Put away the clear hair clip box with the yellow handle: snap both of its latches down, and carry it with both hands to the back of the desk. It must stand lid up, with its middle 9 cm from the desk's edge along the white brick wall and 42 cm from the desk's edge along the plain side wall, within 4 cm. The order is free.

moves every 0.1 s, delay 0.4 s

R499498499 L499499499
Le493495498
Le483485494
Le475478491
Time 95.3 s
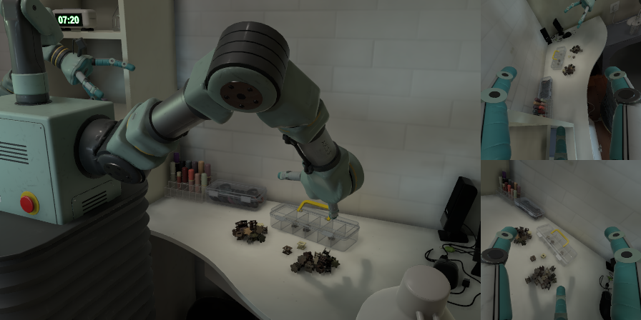C518 R545589485505538592599511490142t500418647i571541647m429541647e504518396 L413550557584552485485495401142t500582647i571459647m429459647e317568583

Re501500500 Le474475489
Le475475488
R499499500 Le478473487
Le478475487
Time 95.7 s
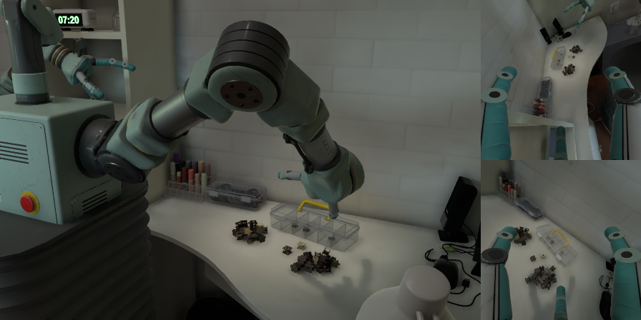C518 R545589485505538592599511490142t500418647i571541647m429541647e504518396 L413551557584553485485495401142t500582647i571459647m429459647e315567583

Le480475487
Le482474486
Le484476487
Le486476487
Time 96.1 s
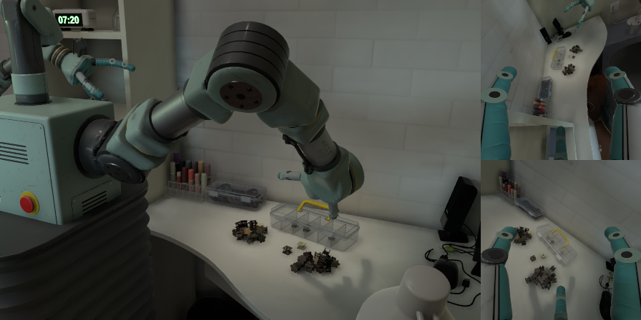C518 R545589485505538592599511490142t500418647i571541647m429541647e504518396 L413551557584553485485495401142t500582647i571459647m429459647e307558579

Le488477487
Le489476487
Le491479488
L498499500
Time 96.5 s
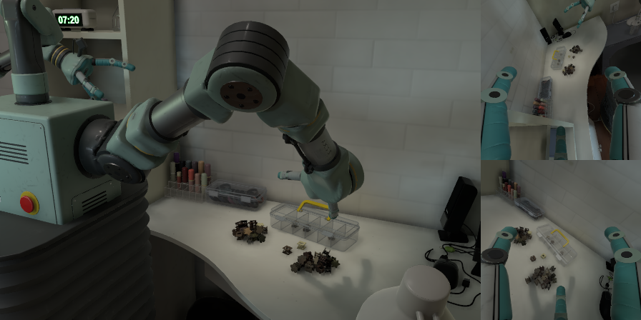C518 R545589485505538592599511490142t500418647i571541647m429541647e504518396 L413550557584552485485495401142t500582647i571459647m429459647e301549574

hold
hold
hold
R501494511499506501500 L519498496493499500500t500494500i495503500m505503500
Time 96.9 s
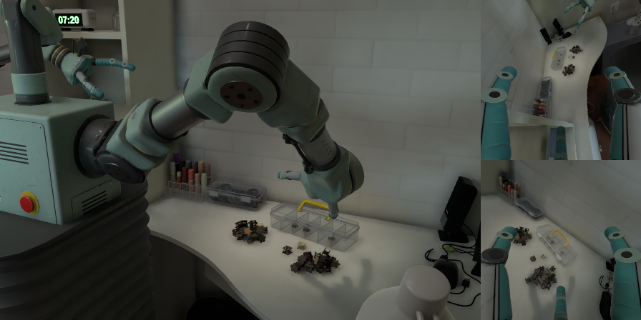C518 R545589485505538592599511490142t500418647i571541647m429541647e504518396 L413550557584552485485495401142t500582647i571459647m429459647e297542570

R503489522497512502500 L539498492486499500500t500488500i489506500m511506500e536488520
R505485531495517503500 L557497487481498500500t500489500i490506500m510506500e554483527
R506486532493517503500 L562496485480498500500t500491500i491505500m509505500e558482525
R504486530493515502500 L561495481484498499500t500494500i490506500m510506500
R502486528492513501500 L560495479488498498500t500495500i490506500m510506500
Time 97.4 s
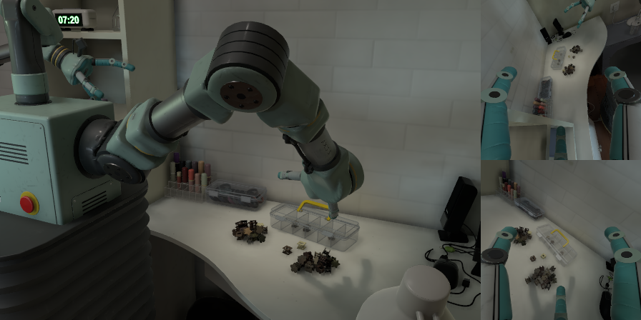C518 R545589485506538592599511489142t500418647i571541647m429541647e504518396 L414550557584552485486494401142t500581647i570460647m430460647e297540569

R501486527491511500500 L559498477495498498500t500495500i491505500m509505500
R501485526490510500500 L559502477501499498500t500493500i490506500m510506500
R501485526489508499500 L559507479509499498500t500492500i490506500m510506500e564465495
R501485527489507498500 L559512483514500498500t500492500i490506500m510506500e565464490
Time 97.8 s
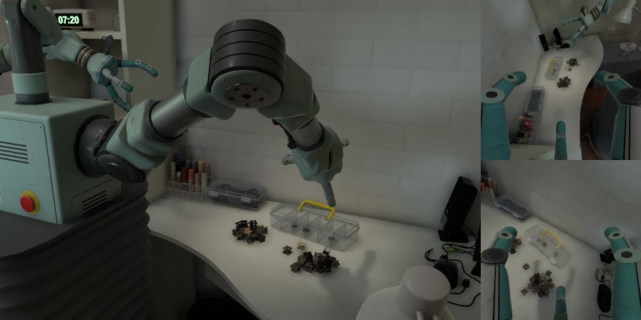C518 R547585496522545587595513470142t500418647i571541647m429541647e504518396 L434549553584548475488473405116t500567647i557467647m443467647e316534578

R500485527487505497500 L559516488519501498500t500492500i490506500m510506500
R499484527487503496500e521485536 L558518492521501498500t500491500i490506500m510506500
R498483527486500496500e517479541 L558519496523501499500t500491500i495503500m505502500
R497483527486498495500 L558519499523501499500t500490500i495503500m505503500
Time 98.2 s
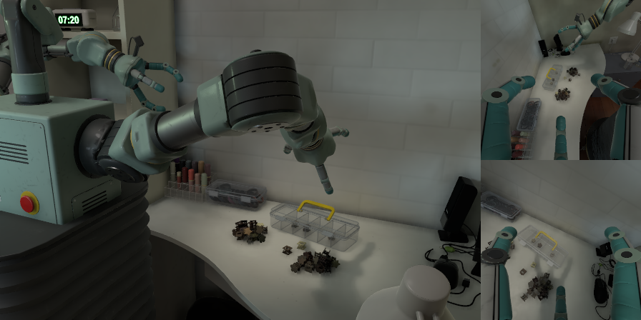C518 R548581505531554578590509458142t500418647i571541647m429541647e509526395 L454550546585546476488471405092t500559647i545474647m455474647e337525580

R497482527485496495500 L559519502523501500500t500488500
R496482527484495495500 L559518505523501500500t500497499i495503499m505503499
R495481528483493495500 L559518507523501500500t500490497i485508495m515508495
R495481529482491494500 L559517509523501500500t500498499i498501499m502501499e561502472
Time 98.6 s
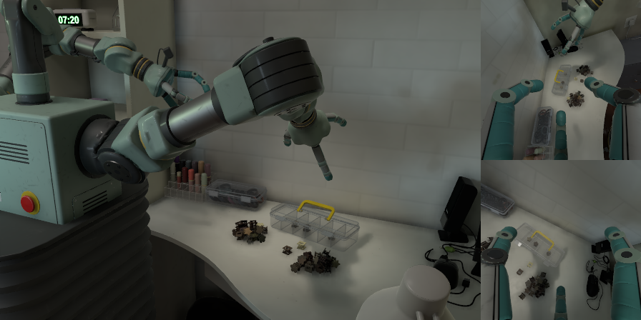C518 R549577514537564568588499453142t500418647i571541647m429541647e516521407 L475556543586549485487492401069t500548647i534481647m466481647e359516576

R494480529481488494500 L560517510523501500500t500491499i493504498m507504498e560505469
R494481527482487494500 L557514511522501500500t500500501i507496502m493496502e556507468
R495485519487490496500 L540509508516501499500e540508477
L521503505
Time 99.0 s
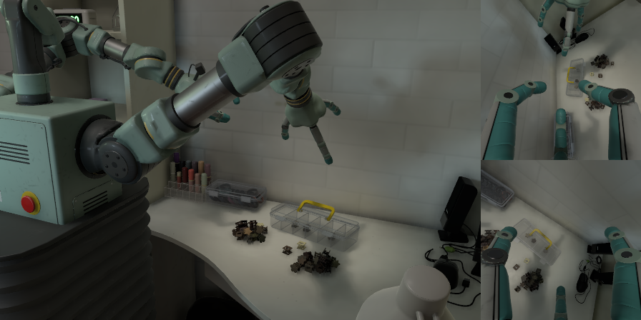C518 R548572523538573557590485459142t500418647i571541647m429541647e516509422 L495563545585553496485518403052t500539646i527484646m473484646e380515570

R497496502 Lt500501501
L498498501
hold
hold
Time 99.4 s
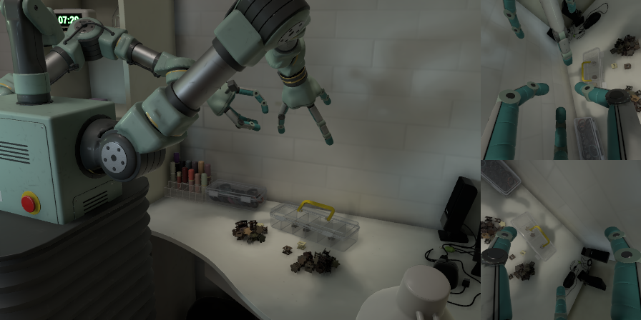C518 R547567532536581546593472476142t500418647i571541647m429541647e513500437 L514569548584553507483540410049t500534646i528484646m472484646e399516560

hold
hold
R498497499 L497498499
hold
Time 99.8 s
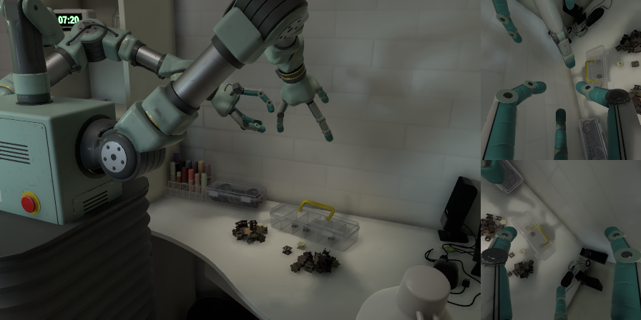C518 R546566532536582545593471478142t500418647i571541647m429541647e513499438 L515569549585552509483542411054t500535647i530483646m470482646e400517560

hold
R498498499
hold
hold
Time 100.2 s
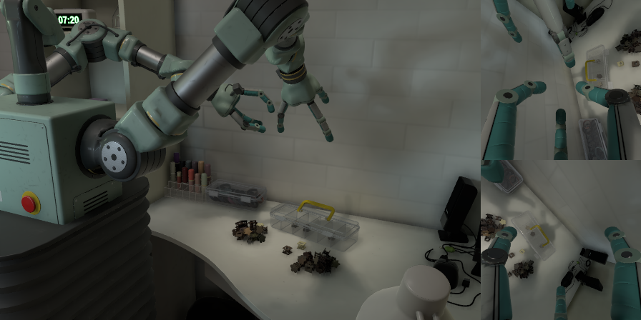C518 R546566532536582545593471478142t500418647i571541647m429541647e513499438 L516569549585552509483542411054t500535647i530483646m470482646e400517560

R498500499
R498503499e502506503 L498503499e502505499
R498508499e502511503 L498509499e502511499
R499515499e502518503 L498516499e502518499
R499521500e502523503 L499522499e502524499
R499526500e502527504 L499527500e503529500
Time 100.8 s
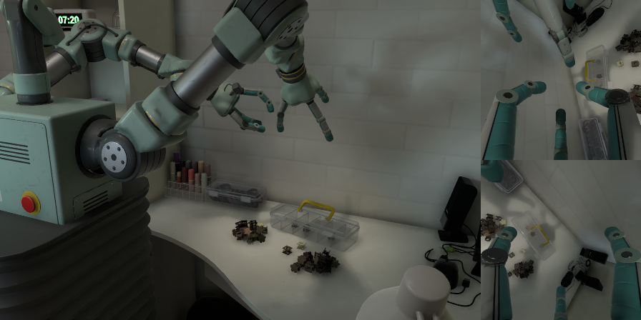C518 R546566532536582545593471478142t500418647i571541647m429541647e513499438 L515569549585552509483543411054t500535647i530483646m470482646e400517560

R498530500e503529504 L499530500e503532501
R498530499e503529503 L498530500e502532502
R498526499e502528502 L498526499e502529500
R499525499e502528502 L498526499e502529500
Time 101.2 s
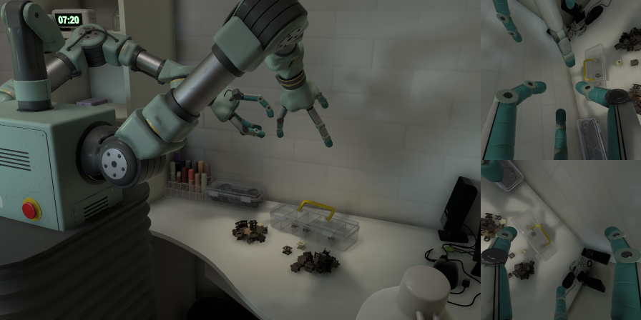C518 R546570532536582545593471478142t500418647i571541647m429541647e513503438 L515573549585552509483543411054t500535647i530483646m470482646e400521560

R498524499e502528502 L498524499e502528499
R499525499e502528503 L498526499e502528500
R499525500e502527503 L498524499e502527499
R499524500e501527503 L498524499e502527499
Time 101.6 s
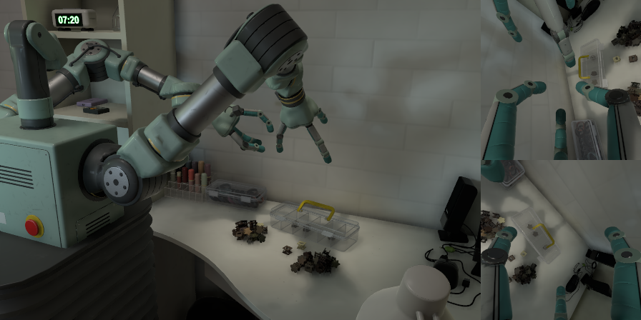C518 R546581532536582545593471477142t500418647i571541647m429541647e513513439 L515584549585552509483542411054t500535647i530483646m470482646e400531560

R498524500e501528503 L498525499e502528499
R498525499e502529502 L498526499e502529500
R498525499e502528502 L498526500e502529500
R499524499e502528502 L499524500e502527499
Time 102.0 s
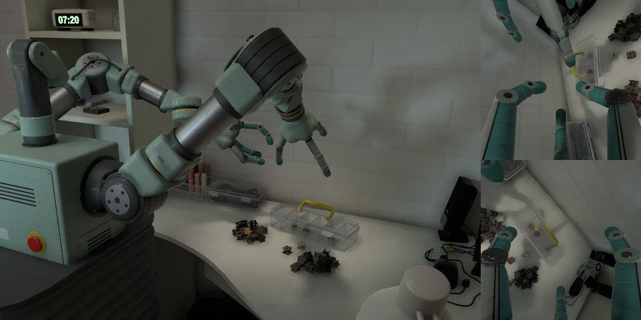C518 R546590532536582545593471477142t500418647i571541647m429541647e513521439 L515593549585552509483543411054t500535647i530483646m470482646e400540560

R499524499e501528503 L499524500e502527499
R499524499e501528502 L499525499e502528499
R498525500e501528503 L498525499e502528499
R498525500e502528503 L498526499e502529500
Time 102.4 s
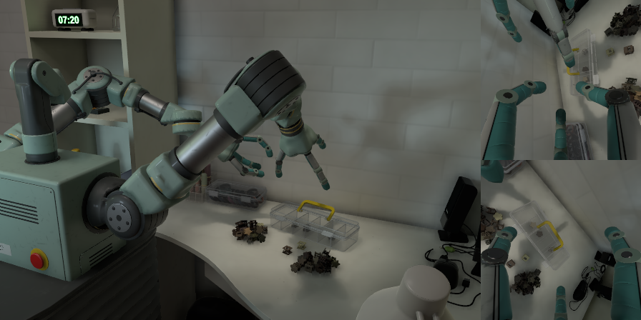C518 R546599532536582545593471477142t500418647i571541647m429541647e513530439 L515602549585552509483543411054t500535647i530483646m470482646e400549560

R499525500e502528503 L498525499e502528500
R499525499e502528502 L498526499e502528500
R499525499e502528502 L499525499e502528500
R499524499e501527502 L499524499e502527499
